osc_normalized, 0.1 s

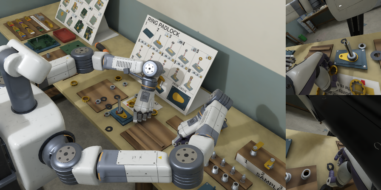R 486 -331 18, -9 -13 -99, -82 58 0, 23, tips 16 21 107, 17 73 108, 6 44 74, -10 40 66, -21 39 59. L 469 -64 -2, 0 14 -99, 82 57 8, 18, tips 17 -23 106, 17 -68 107, 6 -44 73, -10 -40 65, -21 -39 58. Base. Camera -173 -817 952, 51 57 -64, 76 -65 1

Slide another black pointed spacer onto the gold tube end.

[0.000, 0.000, 0.000, 0.000, 0.000, 0.000, 0.52, 0.000, 0.000, 0.000, 0.000, 0.000, 0.000, 0.000, 0.000, 0.000, 0.000, 0.000, 0.000, 0.000, 0.000, 0.000, -0.002, 0.002, 0.047, 0.000, 0.000, 0.000, 0.95, 0.003, -0.008, 0.002, 0.001, 0.009, -0.003, 0.000, 0.000, -0.011, 0.000, 0.001, -0.010, 0.001, 0.000, -0.009, 0.000, 0.000, 0.000]
